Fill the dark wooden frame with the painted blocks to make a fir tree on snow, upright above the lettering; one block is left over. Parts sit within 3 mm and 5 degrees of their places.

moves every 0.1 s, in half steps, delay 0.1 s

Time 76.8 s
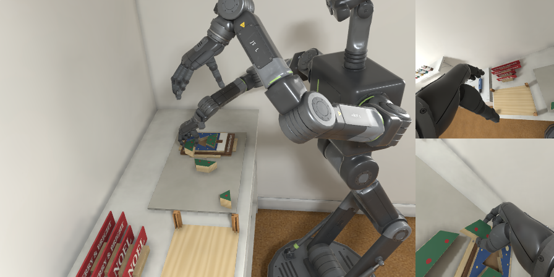C534 R459736585500600507401500512023t515521624i515573625m506545562r489542556l478542551e545675627 L485606457500600500598500521096t515512623i521394624m504394625r487393622l472396602e546610417

R546502608503504497500
R544506597504504499500
R534508574
R522508548502502500500
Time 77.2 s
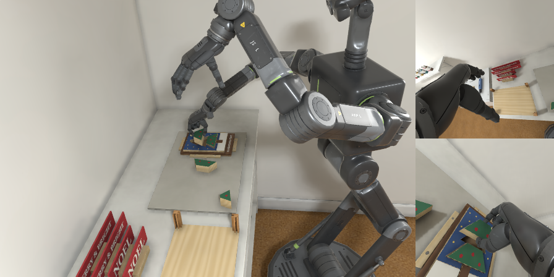C534 R467737603501600509401500515023t515521624i515573625m506545562r489542556l478542551e554667635 L485606457500600500598500521096t515512623i521394624m504394625r487393622l472396602e546610417

R511504522
hold
hold
hold
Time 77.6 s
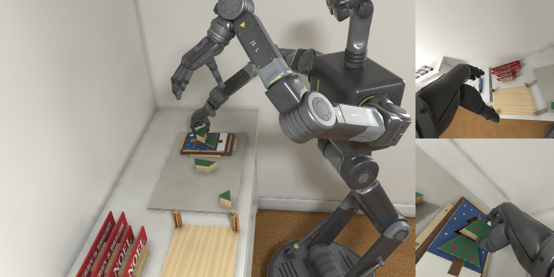C534 R469738608502600509401500515023t515521624i515573625m506545562r489542556l478542551e557663637 L485606457500600500598500521096t515512623i521394624m504394625r487393622l472396602e546610417

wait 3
R501498498
hold
Rt502510499i501490498r500501499
R503496497
hold
R504500499
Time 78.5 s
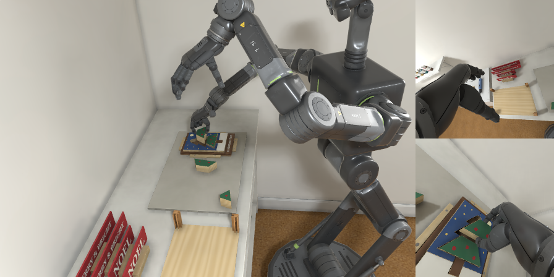C534 R469738608502600509401500515023t515520624i515573625m506545562r490543556l478542551e557663637 L485606457500600500598500521096t515512623i521394624m504394625r487393622l472396602e546610417

R504508499502502501500
R504514499
R504514499
R502510500
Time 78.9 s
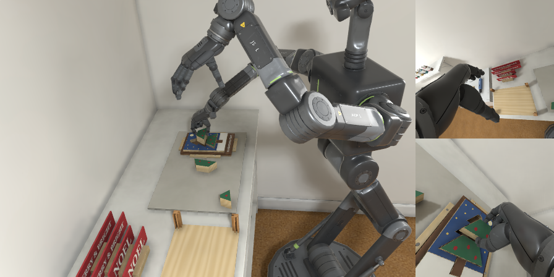C534 R469740607501599510401500516023t516520624i515573625m506545562r490543556l478542551e557665637 L485606457500600500598500521096t515512623i521394624m504394625r487393622l472396602e546610417

R502508500
R503506495t499510498
R504502491
R505498488
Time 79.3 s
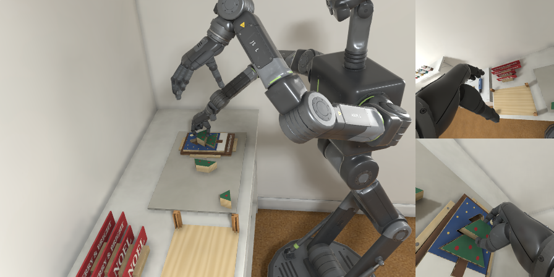C534 R469743607501599510401500516023t515520624i515573625m506545562r490543556l478542551e557666636 L485606457500600500598500521096t515512623i521394624m504394625r487393622l472396602e546610417

R504496491
R503500495498500500500
R502504500494500501500
R503506505490500500500
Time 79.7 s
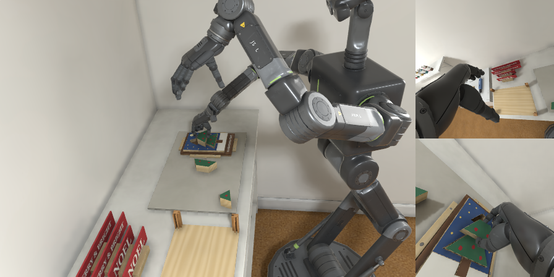C534 R470743606501600510401500516023t514520624i515573625m506545562r490543556l478542551e557666636 L485606457500600500598500521096t515512623i521394624m504394625r487393622l472396602e546610417

R502506508486500501500
R502506508488500503500
R503508505
R502504501498500500500
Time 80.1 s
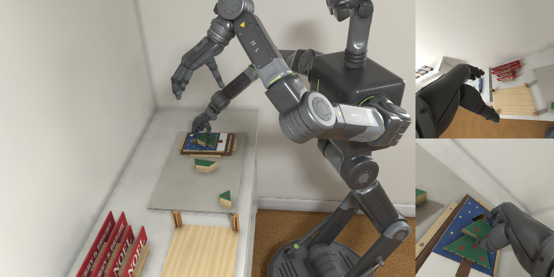C534 R470745607500600502401500516023t514520624i515573625m506545562r490543556l478542551e558665637 L485606457500600500598500521096t515512623i521394624m504394625r487393622l472396602e546610417

hold
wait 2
Rt501505499i501495499
Rt500501500i500499500
Rt500499500i500501500
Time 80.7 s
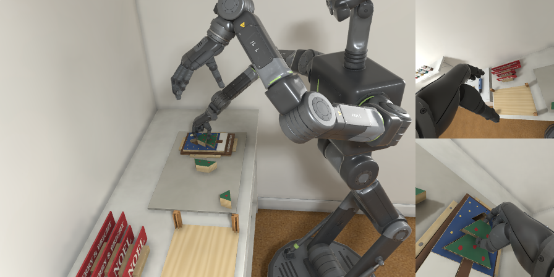C534 R470746607500600501401500516024t514520624i515573625m506545562r490543556l478542551e558666637 L485606457500600500598500521096t515512623i521394624m504394625r487393622l472396602e546610417

Rt500498500i500502500
Rt500498500i500502500
Rt500497500i500503500
Ri500502500m500499502r500499502l500499501
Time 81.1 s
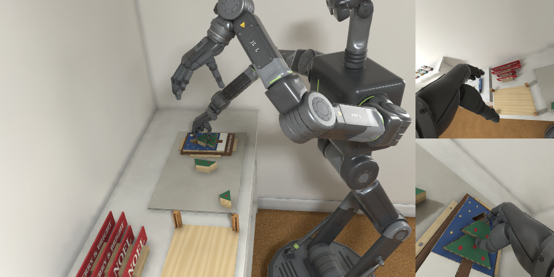C534 R470746607500600501401500516028t514517624i515576625m506545562r490543556l478542551e558666637 L485606457500600500598500521096t515512623i521394624m504394625r487393622l472396602e546610417

Rm500499507r500498504l501498503
R506484490t501497500i500503500m500498507r501497505l501498506
R509460475m500499507r500499506l500499504e499476506
R514452447500498500500i500502500m500500505l500500502e497482503
R521462417500496500500m500501504r500500504l500500502
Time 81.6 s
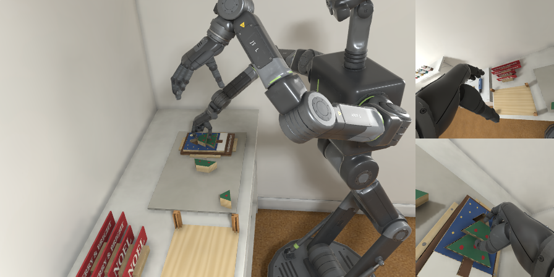C534 R470743605500600501401500516032t515514624i515579625m506543570r490540561l478540556e558664638 L485606458500600500598500521096t515512623i521394624m504394625r487393622l472396602e546610417

R528482395500494500500r500500502
R530492384500494500500r500500502
R531496382500494500500l501500501
R532496383500494500500
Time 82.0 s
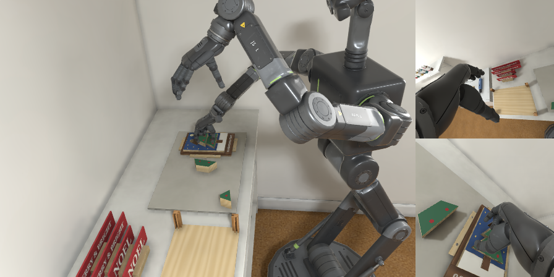C534 R476738582500600501401500512033t515513624i515580625m506544574r490541565l478540558e554671633 L485606457500600500598500521096t515512623i521394624m504394625r487393622l472396602e546610417

R532498383500494500500
R531498382500494500500l500499501e461556448
R532498383500494500500e459554440
R531498382500494500500e459554432
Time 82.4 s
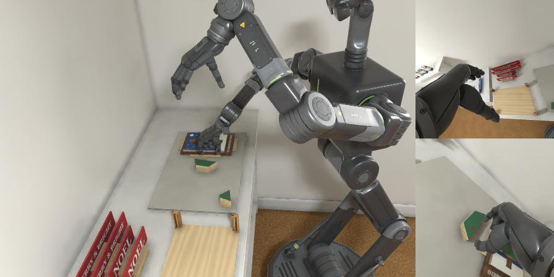C534 R481738561500600500400500509033t515513624i515580625m506544574r490541566l479539559e548680625 L485606457500600500598500521096t515512623i521394624m504394625r487393622l472396602e546610417

R530498384500494500500
R531498382500494500500
R532498383500494500500
R532498383500494500500
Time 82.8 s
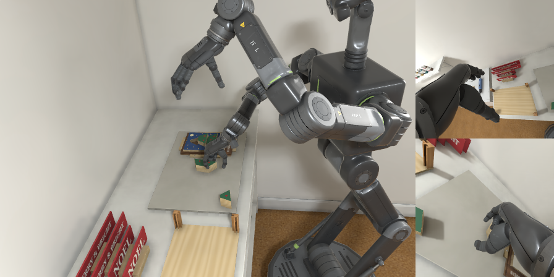C534 R486738536500600500400500504033t515513624i515580625m506544574r490541566l478539559e540691610 L485606457500600500598500521096t515512623i521394624m504394625r487393622l472396602e546610417

R531498388500494500500e469532405
R529498388500494500500
R523498408500494500500
R519498434
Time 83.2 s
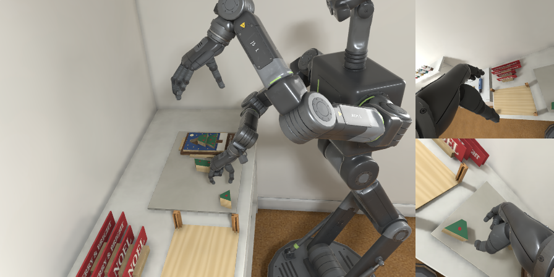C534 R492738512500600501400500500033t515513624i515580625m506544574r490541566l478539559e533699589 L485606457500600500598500521096t515512623i521394624m504394625r487393622l472396602e546610417

R512498464
hold
hold
hold
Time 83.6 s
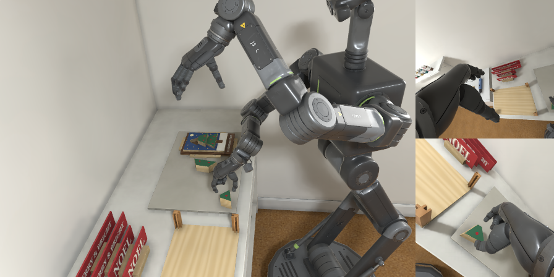C534 R494738503500600501400500499033t515513624i515580625m506544574r490541566l478539559e532701581 L485606457500600500598500521096t515512623i521394624m504394625r487393622l472396602e546610417

R502498500
R502506501
R501518504
R499526504
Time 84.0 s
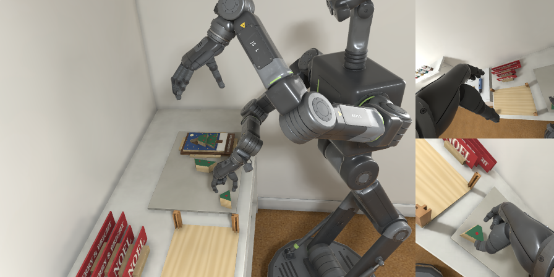C534 R494738503500600500400500498033t515513624i515580625m506544574r490541566l478539559e532702581 L485606457500600500598500521096t515512623i521394624m504394625r487393622l472396602e546610417

R499528504
R500524502
R502520501
R502512500
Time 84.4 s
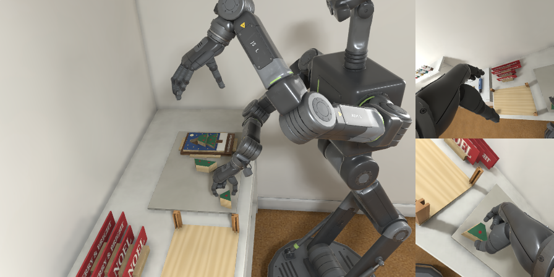C534 R494744503500600500400500498033t515513624i515580625m506544574r490541566l478539559e534703582 L485606457500600500598500521096t515512623i521394624m504394625r487393622l472396602e546610417

hold
hold
Rt500503500i500497500
Rt500509500i500492500
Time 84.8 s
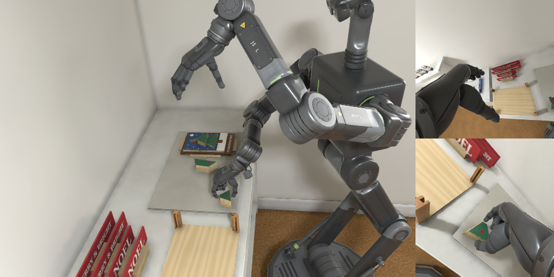C534 R494746503500600500400500498033t515514624i515579625m506544574r490541566l478539559e535704582 L485606457500600500598500521096t515512623i521394624m504394625r487393622l472396602e546610417

Rt500501500i500498500
Rt500506499i500495499m500500499r500500499l501500499
Rt500510498i501491498m500500497r500500497l501500497
Ri501490499
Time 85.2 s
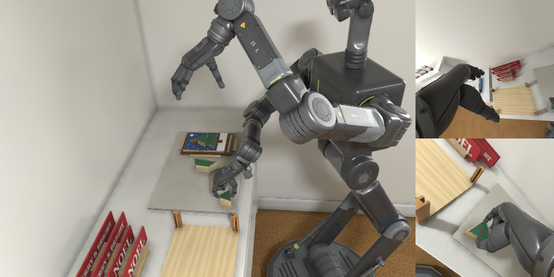C534 R494746503500600500400500498024t515519624i515574625m507544573r490541565l479539559e535704582 L485606457500600500598500521096t515512623i521394624m504394625r487393622l472396602e546610417

Rm500500497r500500497l501501497
Rt501509499i501491499m500500497r500500497l501501497
Ri501490498m500500497
Rm500500497r500500497l500500498
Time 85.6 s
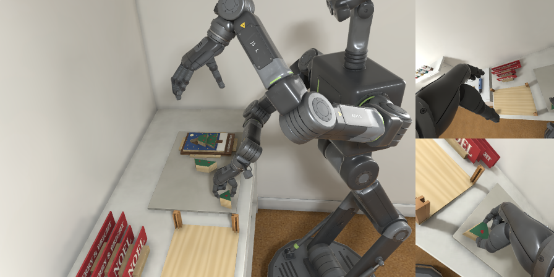C534 R494746503500600500400500498022t515521624i515572625m507544569r490540561l479540555e535704582 L485606457500600500598500521096t515512623i521394624m504394625r487393622l472396602e546610417

Rm500500497l500500498
Rt501510499i501491499m500500497r500501497
hold
R502500501m500500497r500501498l500501499
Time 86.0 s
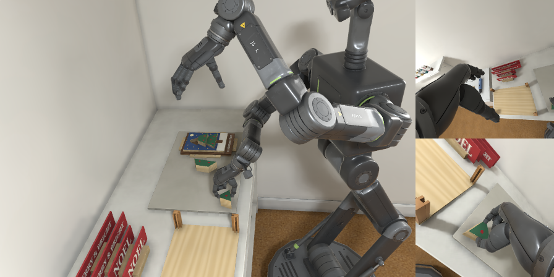C534 R494746503500600500400500498022t515521624i515572625m507544565r490541558l479540553e535704582 L485606457500600500598500521096t515512623i521394624m504394625r487393622l472396602e546610417

Re495494505
hold
Rm500501499r499501499l500501499
R500500502
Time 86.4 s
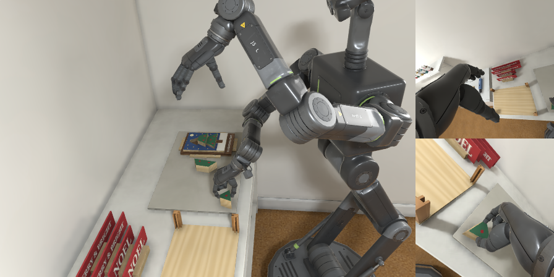C534 R494746503500600500400500498022t515521624i515572626m507544563r490542557l478541551e534703582 L485606457500600500598500521096t515512623i521394624m504394625r487393622l472396602e546610417

hold
R498482511
R491450525498500500500
R481426552496502501500
R472424583498504500500
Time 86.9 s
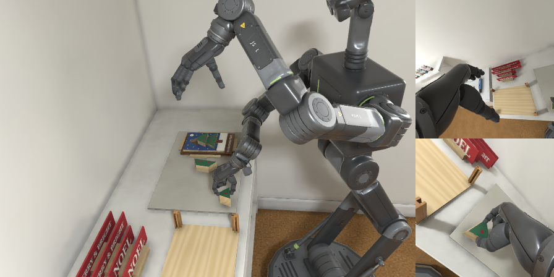C534 R493742506500600500400500498023t515521625i515573626m507545562r490542556l478542551e533701584 L485606457500600500598500521096t515512623i521394624m504394625r487393622l472396602e546610417

R466438607498506499500e503454592
R464460616496506499500e516450601
R460478618496506501500e528450602
R460490618498506500500
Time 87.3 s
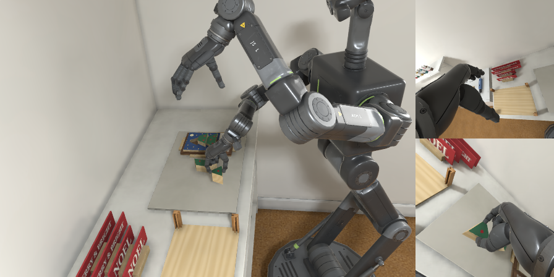C534 R485729529500600497400500503023t515521625i515573626m507545562r490542556l478542551e536690608 L485606457500600500598500521096t515512623i521394624m504394625r487393622l472396602e546610417

R462496616498506500500
R460498618496506501500
R460498618496506501500
R460496616496506501500
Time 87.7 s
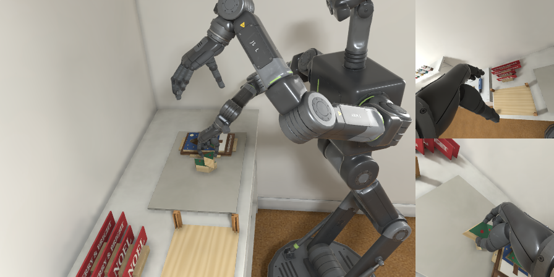C534 R477729554499600495400500507023t515521625i515573626m507545562r490542556l478542551e546679624 L485606457500600500598500521096t515512623i521394624m504394625r487393622l472396602e546610417

R460496616496506501500
R462498616496508501500e531444544
R462498616496508501500
R462496616498506500500
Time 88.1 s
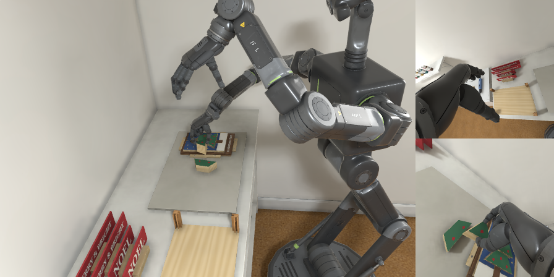C534 R469729579499600492401500512023t515521625i515573626m507545562r490542556l478542551e553668634 L485606457500600500598500521096t515512623i521394624m504394625r487393622l472396602e546610417

R461500614498506500500
R463510612496506501500
R470518591
R480520564499504502500
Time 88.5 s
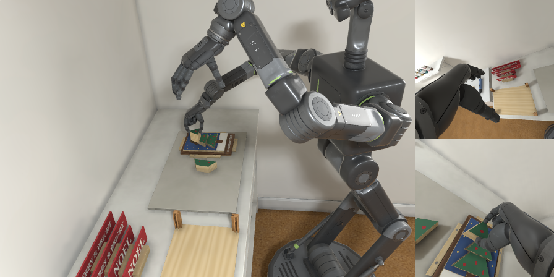C534 R462730600499599490401501515023t515521625i515573626m507545562r490542556l478542551e556664636 L485606457500600500598500521096t515512623i521394624m504394625r487393622l472396602e546610417

R488516536
R497506513
hold
hold
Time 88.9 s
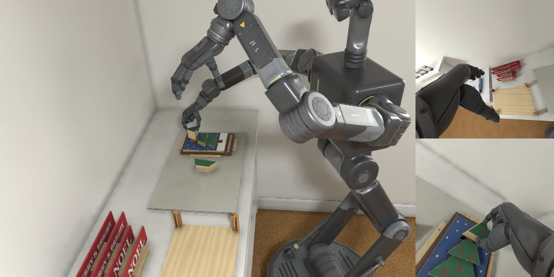C534 R458734610498599489401500517023t515521625i515573626m507545562r490542556l478542551e556664636 L485606457500600500598500521096t515512623i521394624m504394625r487393622l472396602e546610417

R502498500
R502498500
R504502499
R505510497
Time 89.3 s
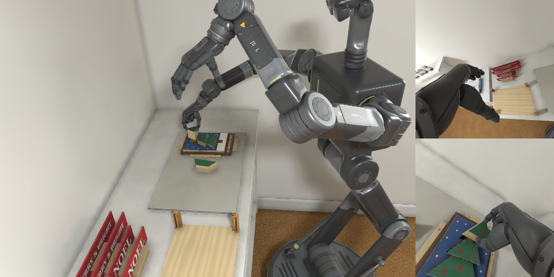C534 R459734610498599489401500517023t515521625i515573626m507545562r490542556l478542551e556665636 L485606457500600500598500521096t515512623i521394624m504394625r487393622l472396602e546610417

R505516497
R506518499
R504518499
R503518497
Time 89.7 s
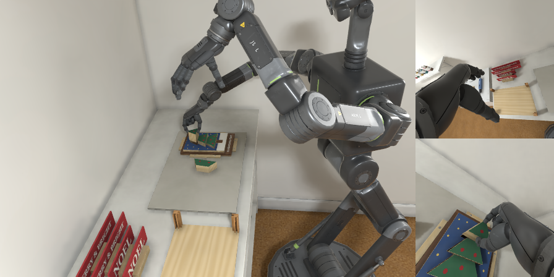C534 R459738610498599489401500517023t515521625i515573626m507545562r490542556l478542551e556666636 L485606457500600500598500521096t515512623i521394624m504394625r487393622l472396602e546610417

R504512499
R505504505
R504498507
R504496507
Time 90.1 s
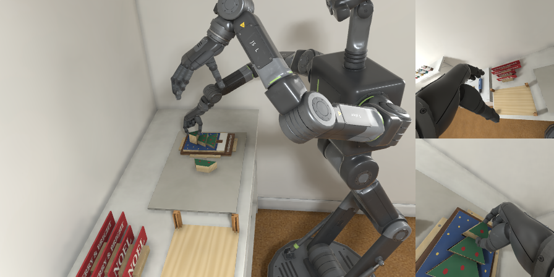C534 R460740611498599489401500517023t515521625i515573626m507545562r490542556l478542551e556667636 L485606457500600500598500521096t515512623i521394624m504394625r487393622l472396602e546610417

R505500503504502499500
R503506495510500498500
R501510487514500499500
R499508488516500498500
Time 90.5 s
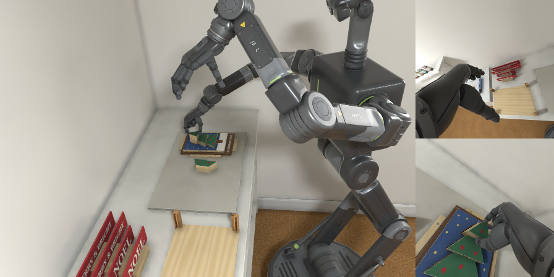C534 R460742611499600493401500517023t515521625i515573626m507545562r490542556l478542551e556667635 L485606457500600500598500521096t515512623i521394624m504394625r487393622l472396602e546610417

R500508490514500499500
R500508492
R501506496504500499500
hold
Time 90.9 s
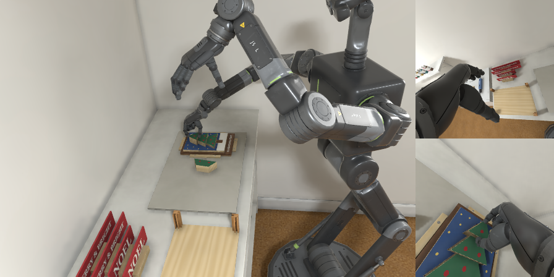C534 R459744609500600501401500517023t515521625i515573626m507545562r490542556l478542551e554671633 L485606457500600500598500521096t515512623i521394624m504394625r487393622l472396602e546610417

hold
hold
Rt500505499i500495499
Rt500499500i500499500
Ri500501500
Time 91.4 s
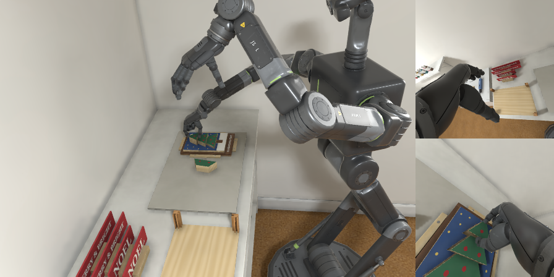C534 R459744610500600501401500517023t516521625i515573626m507545562r490542556l478542551e553671633 L485606457500600500598500521096t515512623i521394624m504394625r487393622l472396602e546610417

R503498497t500498500i500502500
Rt500498500i500502500
Rt500497500i500503500
Rt500496500
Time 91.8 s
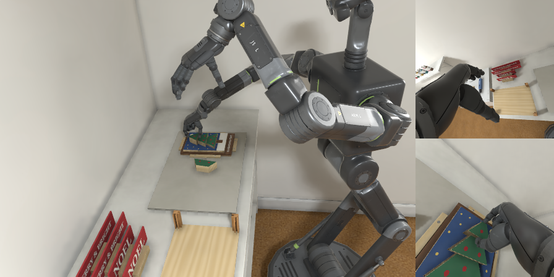C534 R459744609500600501401500517026t516519624i515575626m507545562r490542556l478542551e553671633 L485606457500600500598500521096t515512623i521394624m504394625r487393622l472396602e546610417

Rt500495500
hold
Rt500497500
R508480500
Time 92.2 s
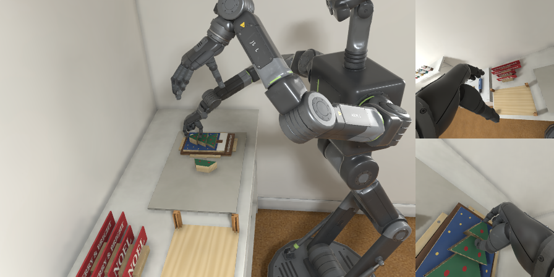C534 R459744609500600501401500517031t515515624i515577626m507545562r490542556l478542551e553671633 L485606457500600500598500521096t515512623i521394624m504394625r487393622l472396602e546610417

R517448502
R532422507t500501500m500499504r500499502l500499501
R552416510t500502500m500499506r500498506l501498505
R556430511t500496500i500506500m500500506l500499504
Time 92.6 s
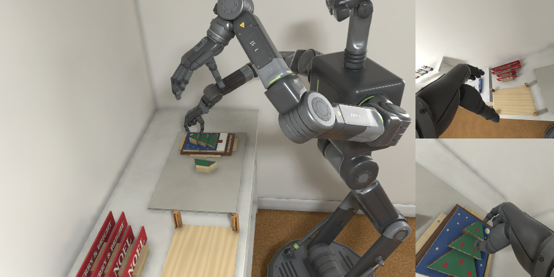C534 R463736610500600502401500517032t515514624i515577626m507545563r490542557l478541551e557665637 L484606457500600500598500521096t515512623i521394624m504394625r487393622l472396602e546610417

R545448508t500490500i500512500m500500506l500499503
R526468504t499486500i500515500m500500505r500500502l500500502
R510486500m500499505r500500502
Rt500494500l501500502
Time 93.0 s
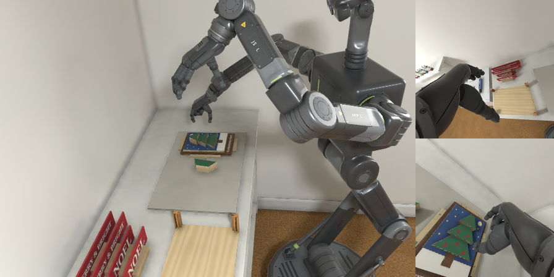C534 R472724612500600502402499517045t515506625i515589626m507544571r490540562l478540556e563652641 L485606457500600500598500521096t515512623i521394624m504394625r487393622l472396602e546610417

Rr500500502
Rr500500502l500500502
Rr500500502l500500502
hold
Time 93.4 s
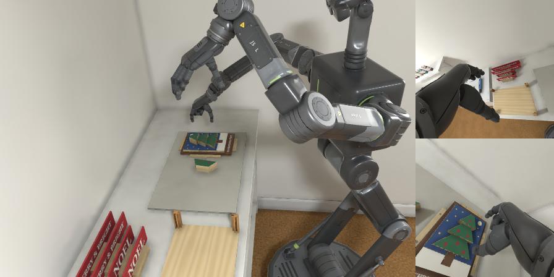C534 R472724612500600501401500517053t515500624i515594626m507543574r490540565l478539558e563652642 L484606457500600500598500521096t515512623i521394624m504394625r487393622l472396602e546610417

R503496497
hold
hold
R502496500
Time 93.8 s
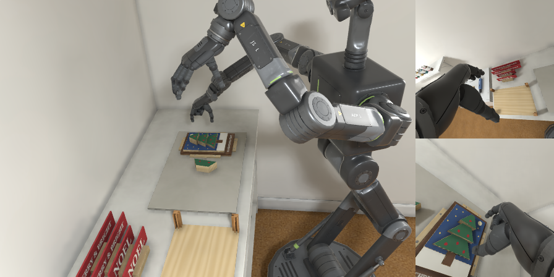C534 R472724612500600501401500517053t515500625i515594626m507543574r490540566l478539559e563652642 L485606457500600500598500521096t515512623i521394624m504394625r487393622l472396602e546610417

hold
hold
